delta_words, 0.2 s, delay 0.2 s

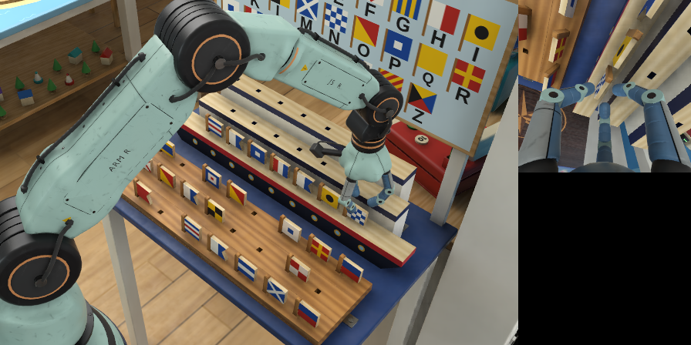R 216 854 822, 5 100 2, 68 -5 73, 30, tips 0 -25 146, 19 11 145, -19 11 145. Base. Camera 1733, 2 69 72, 100 -2 0

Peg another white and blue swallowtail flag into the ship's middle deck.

R left 41 up 6 near 10 tipaway 0 open 4t500500501i503502501m497501501
